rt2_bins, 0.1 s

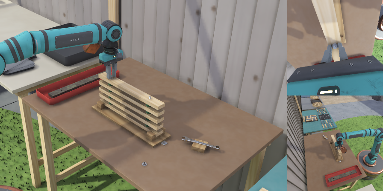R 694 -253 208, 0 0 -100, -97 23 0, 21. Camera -587 -1222 1052, 73 45 -51, 54 -84 3

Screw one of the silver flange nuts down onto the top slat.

0 128 128 128 128 128 168 206
